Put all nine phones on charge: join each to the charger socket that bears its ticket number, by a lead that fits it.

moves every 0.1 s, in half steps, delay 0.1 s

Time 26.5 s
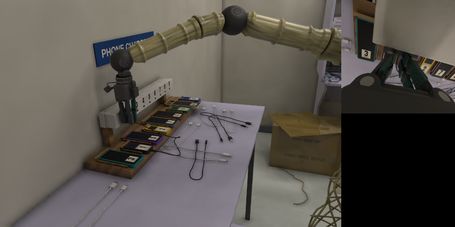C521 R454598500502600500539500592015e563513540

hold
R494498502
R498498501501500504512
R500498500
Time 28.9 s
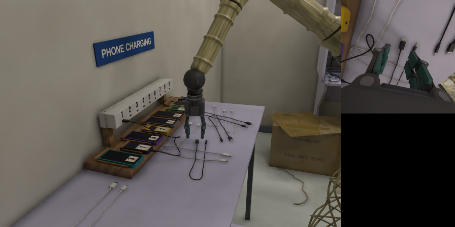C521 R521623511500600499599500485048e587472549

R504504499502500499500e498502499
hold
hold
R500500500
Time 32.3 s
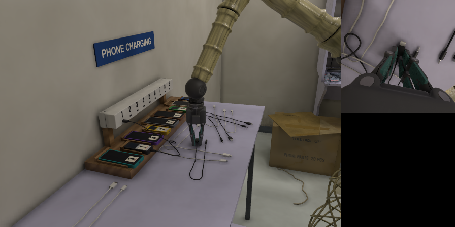C521 R521628511500600500599500490015e584475548

R475414495500468500500e532476545
R451410490500452500500e521494548
R429418486500440500500
R414432486500432500500
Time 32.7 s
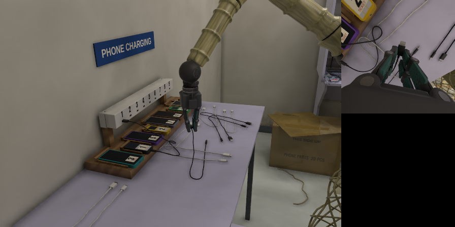C521 R512609509500600500597500523015e589473558

R410444485500428500500
R406454484500428500500e466556520
R400458488500428500500
R395468498499430502500
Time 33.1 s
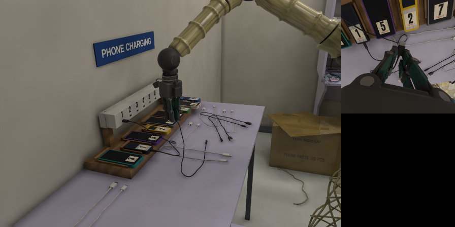C521 R491598507501600500572499570015e582484562

R391478505499436502500
R400492515501452502500e456570484
R414504519501468502500
R439510520501482502500
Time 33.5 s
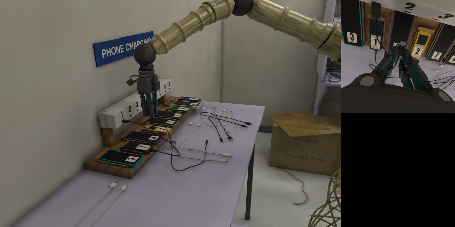C521 R470595510501600500541500591015e573498559

R462508513
R483504505
hold
hold
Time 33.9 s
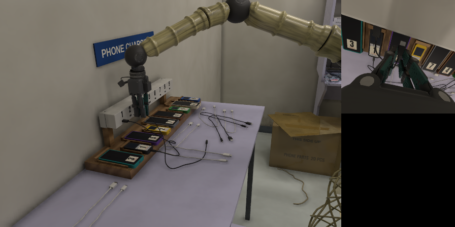C521 R465596512500600500539500592015e571502557

hold
hold
R492506502
R487510504
R485510505
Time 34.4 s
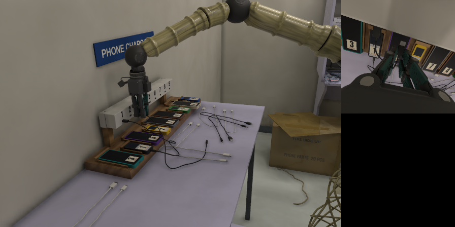C521 R464597513500600500539500592015e570504556

R487502504
R490498503
R492498502
R489500505
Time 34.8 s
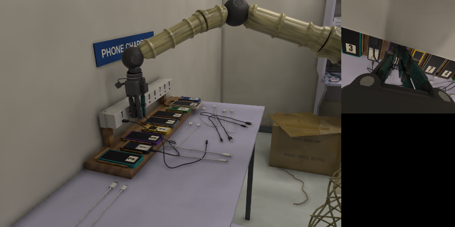C521 R461598513500600500539500592015e569506555

R485500506
R481500508
R479500508
R479502508
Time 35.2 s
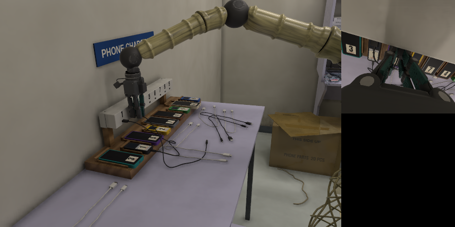C521 R460598514502600500539500592015e567508553

hold
hold
hold
R494500502
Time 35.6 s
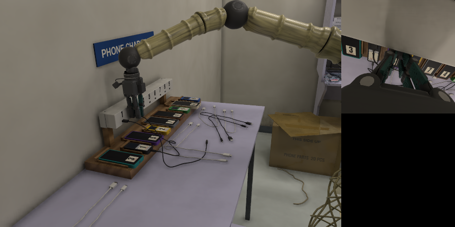C521 R459598514502600500539499592015e567508553

R498500501499500504512
R500500500
hold
hold
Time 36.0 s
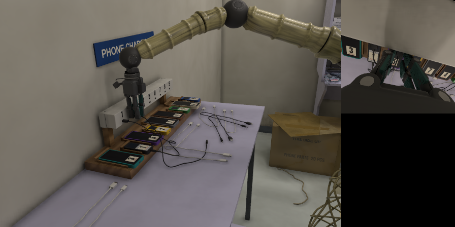C521 R459598514500600500539500592027e568507554

R501494498
R507474496e507488508
R519454492500502500521
R554454480500516500500
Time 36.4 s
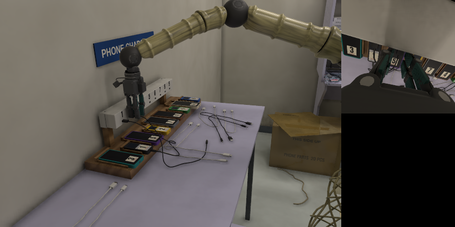C521 R460595514500600500539500592027e570504556

R592468464500530500500
R613494464500546500500e550418529
R620522475499560498500e549428525
R619546492499570498500e544438514
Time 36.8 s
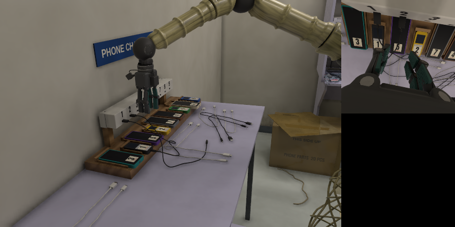C521 R480590507499600500562501578048e580486561

R613558502499576498500e538444503
R612562504499578498500e533448490
R610564505499576496500e528450475
R608566505499572496500e525454465
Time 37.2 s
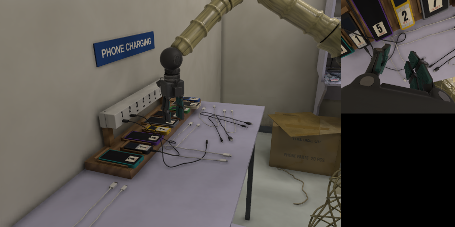C521 R504603507499600500594501533048e588474559

R606566506499566498500e518460457
R594566507501554498500e510472455
R578562504501540498500e500486456
R552550501500522500500e495498468
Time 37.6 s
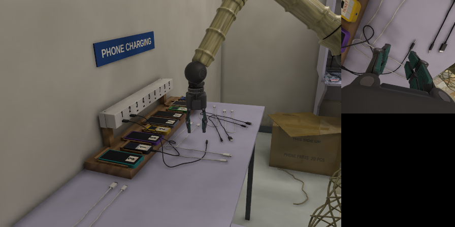C521 R526618509500600500599500488048e590468549

R530534502500508500500
R513516502
hold
hold
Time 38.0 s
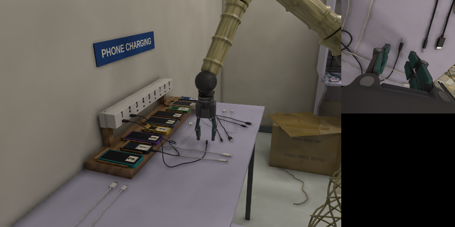C521 R531624509499600500598501482048e589468546

hold
hold
R501512498500500500469
R501524498
R502532499
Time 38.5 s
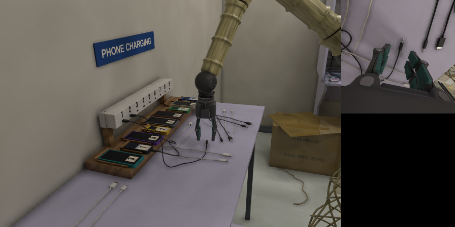C521 R532626509500600500598500482045e588469545

R502532499
R501524498
R502516499
R500508500
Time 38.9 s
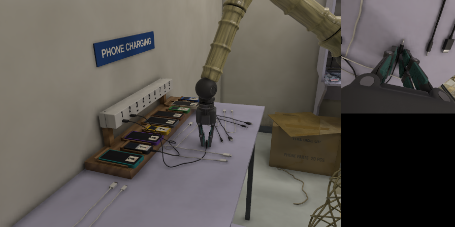C521 R532632509500600500598500482017e585472543

R500502500
R500502500500500500491
R500502500500500500491
R500502500500500500487
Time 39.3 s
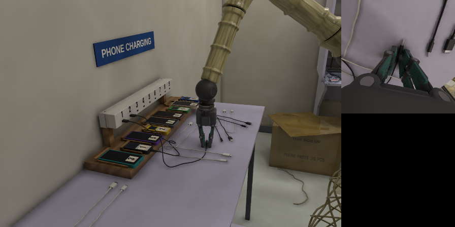C521 R532633509500600500598500482009e585472543

hold
hold
hold
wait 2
R500480500e510492518
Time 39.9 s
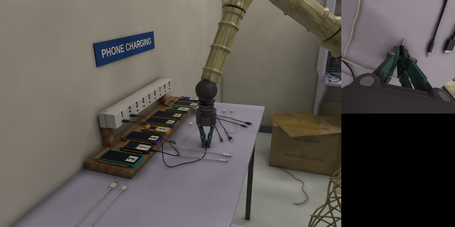C521 R532633509500600500598500482008e585472542

R498456501500494500500
R494436502500472500500
R487432504500446500500
R476442509500432500500e521506584
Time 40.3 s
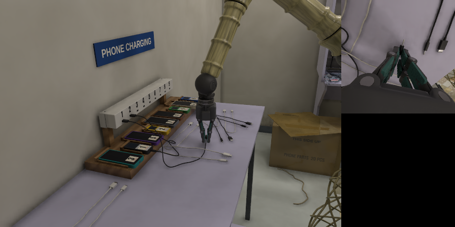C521 R531622509499600500600501496008e591468552

R466458512499426498500
R458476514499424498500
R455488516500426500500e490546564
R455498516499426502500e484554559
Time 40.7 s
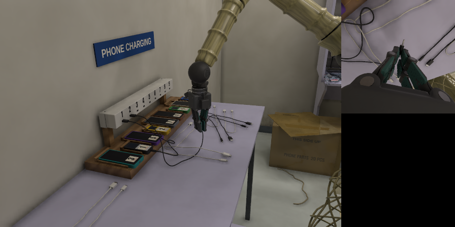C521 R523614512501600500587500550008e591475568

R451506519499426502500e482556551
R446520522500428500500e476562538
R444530521500438500500e473562527
R453532516501462502500e477548513
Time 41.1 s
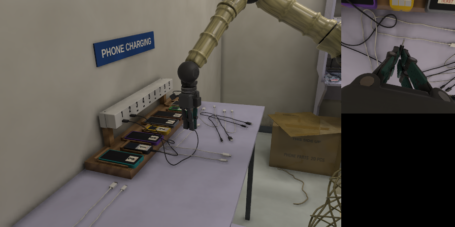C521 R512617517501600500549500587008e586489577

R468524512
R485512506
hold
hold
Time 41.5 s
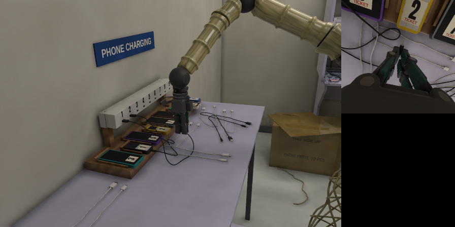C521 R506621519500600500539500592008e584493577

hold
hold
hold
R501498498
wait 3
R489504505
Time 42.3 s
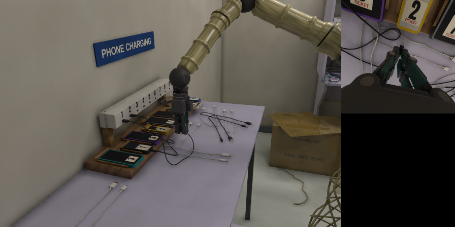C521 R506621519500600500539500592008e584492577

R476508511
R478508509
R485504506
R491500505
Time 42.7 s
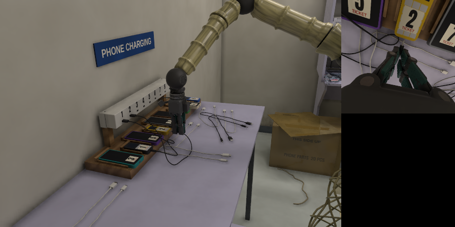C521 R502623521500600500539500592008e582495577

R490498503
R485500506
R481500508
R479498508
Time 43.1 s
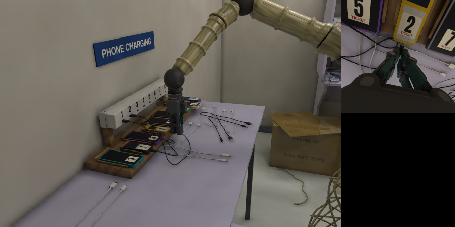C521 R500623522500600500539500592008e581496577

R479498508
R481498508
hold
hold
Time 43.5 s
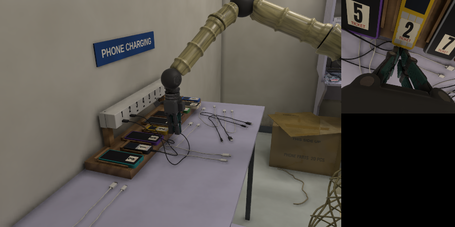C521 R498623522502600499539500592008e581497577

hold
R494498502
R499498498501500504512
hold
hold
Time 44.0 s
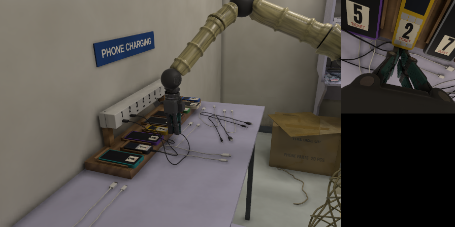C521 R498623523501600500539500592020e581497576

hold
R502494499e502502508
R504474499
R505450496500496500528
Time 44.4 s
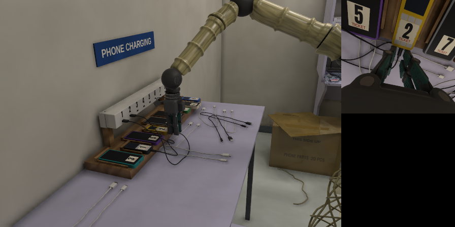C521 R498622523500600500539500592020e582496578

R512432486500474500500
R522430477500450500500e525478522
R528448469500434500500e519490523
R533472463500426500500e510502518
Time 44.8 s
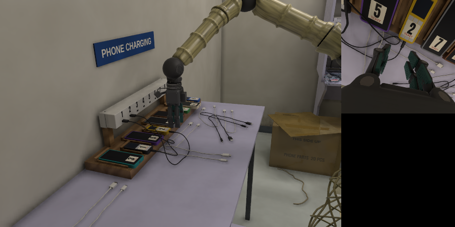C521 R502608519500600500515500599048e587491581

R534492459500424500500e502508514
R534502461500424500500e497514511
R531506464499424498500e495518510
R530510466499424498500e494520508
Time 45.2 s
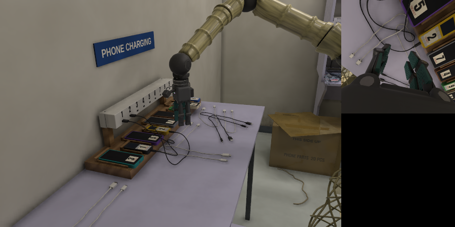C521 R509606511500600500458500591048e587493583

R528510467500424500500e494520508
R528510467498424501500
R528508467498424501500
R528510469500424500500e493518504
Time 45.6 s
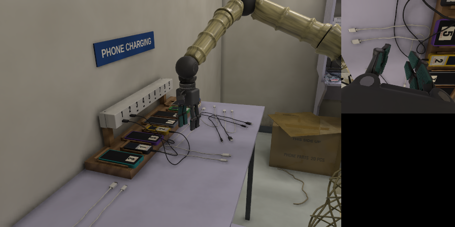C521 R515609503500600500416500554048e585497585

R526510469500424500500e491520505
R526510469500424500500e490520503
R528508469500424500500e492518500
R528508467498424501500e491518498
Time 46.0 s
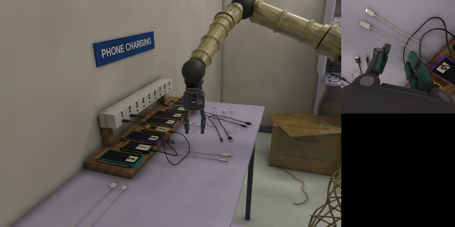C521 R520611497500600500400500499048e583501585

R528510467498424501500e491518497
R528510467500424500500e488518495
R530510466500424500500e488518493
R531512464500424500500e487516491
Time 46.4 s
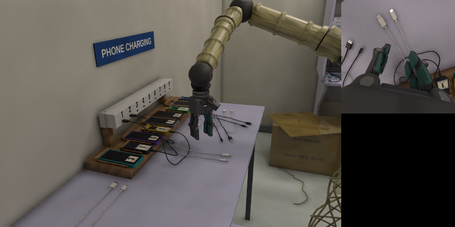C521 R526613490500600500417500444048e581505584

R532514461500424500500e486518488
R536518458498424501500e485518486
R537528458498424501500e482522480
R536534458500430500500e479524477
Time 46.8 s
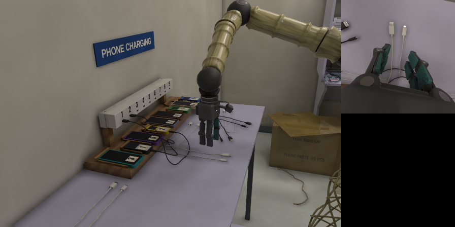C521 R533617481499600500461500408048e577509580

R528536467499454498500
R517528478499480498500
R510516491
hold
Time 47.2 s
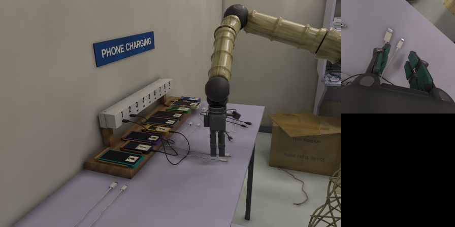C521 R539624475501600500489500401048e574512576

hold
hold
R499510504500512500472
R500520508501526502500
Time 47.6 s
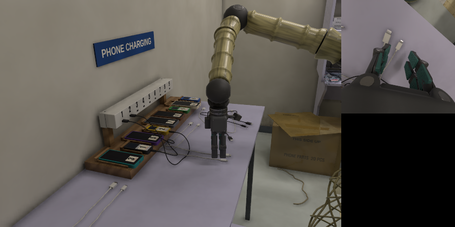C521 R539625475500600500485500401047e574512577

R500528508501530502500
R502530506500526500500e496514499
R501528502500516500500
R501520502
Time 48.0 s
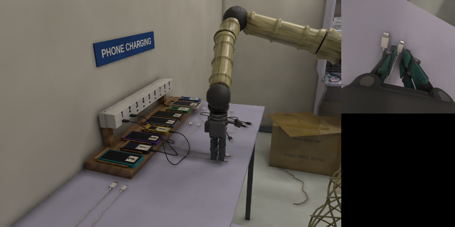C521 R539631476500600500468500405020e573514576

R500510500
hold
hold
R500500500500500500480
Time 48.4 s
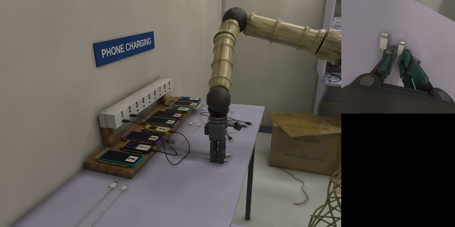C521 R539632477500600500468500405020e573515576

hold
hold
hold
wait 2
R500476500
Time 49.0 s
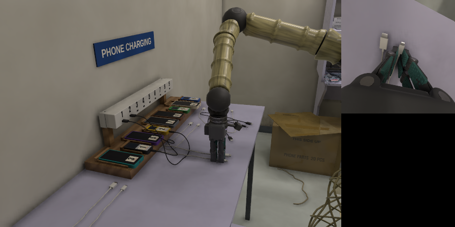C521 R539632477500600500468500405011e573515576

R498454501500504500500
R491442505500532500500e514474512
R482444510500560500500e516472512
R473456514499574498500e514470504
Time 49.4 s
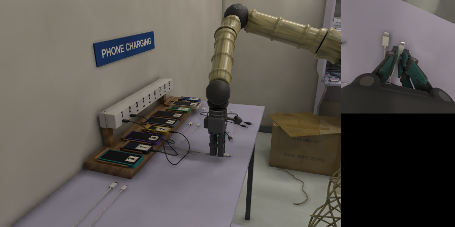C521 R537623477499600500452500412011e576509578

R470466513499578498500e510474499
R469476515502578499500e508478498
R467484516502578499500e507480496
R467488516500578500500e507480494
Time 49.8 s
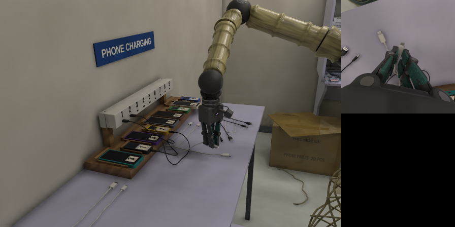C521 R531616481500600500412500453011e578504578

R469490515500578500500e504482493
R469492515502578501500e503482491
R471496515502578499500e503482489
R472498517500578500500e503484489
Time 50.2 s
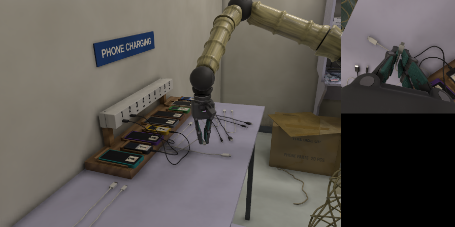C521 R524614485500600500400500510011e579500576

R469496515500578500500e503482489
R469496515500578500500e502482485
R471496515502578499500e501482483
R469498515502578501500e501484483
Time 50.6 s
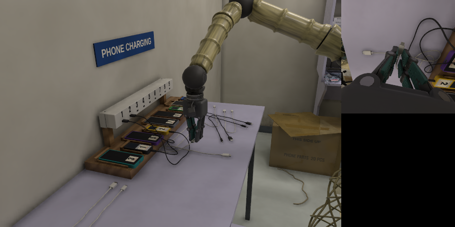C521 R518614488500600500423500564012e579497573

R467500516501578502500
R467502516500578500500
R468502518500578500500e496488478
R463506517500578500500e494494481
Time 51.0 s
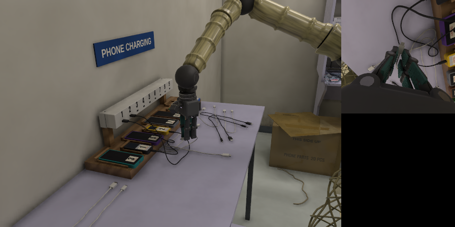C521 R511614492500600500471500596012e579494568

R460510518500576500500e493496475
R454518522500574500500e489502470
R452524523500568500500e486508473
R460526518501542502500e484518482
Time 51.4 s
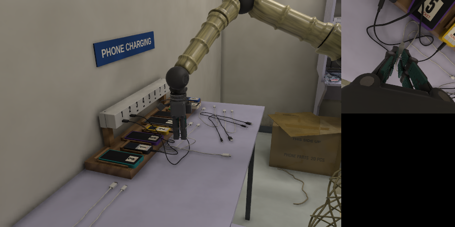C521 R501617497500600500528500596012e576494563

R469522514501514502500
R483514507
hold
hold
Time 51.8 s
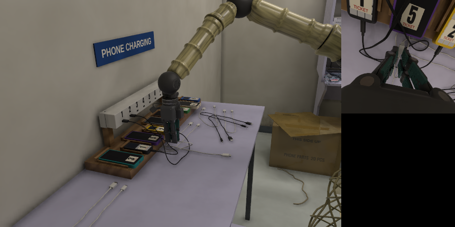C521 R496621499500600499539501592012e575497562

hold
hold
R493504504
R485508506
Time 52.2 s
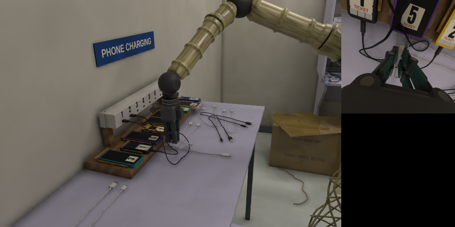C521 R496621499500600500539501592012e574498562

R485508506
R487502504
R490500503
R490500503
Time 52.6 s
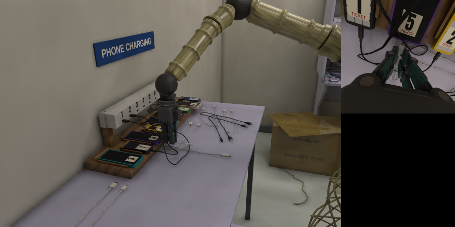C521 R492622500500600500539501592012e573500562

R489500505
R489500505
R487500506
R485500505
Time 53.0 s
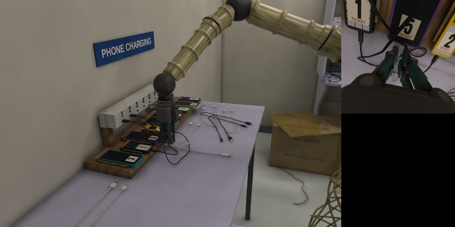C521 R491622501500600499539500592012e573501561

R488500503
hold
hold
R494500502
R498500501501500502512
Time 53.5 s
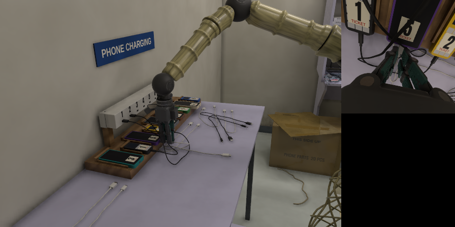C521 R490622501501600499539500592011e573501561

R500500500
hold
hold
R501494498
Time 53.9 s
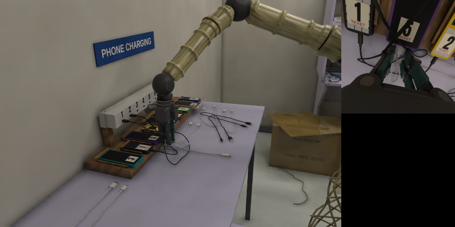C521 R490622501500600500539500592024e573501561

R501474498
R506450498500496500524e514476511
R517432495500474500500e521472523
R529430491500450500500e524474532
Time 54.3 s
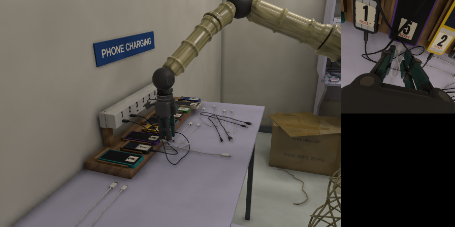C521 R492613501500600500531500595040e576496564

R540450488500434500500e523482535
R546474486500426500500e517494535
R548494486500424500500e512504534
R546502486500424500500e509508531
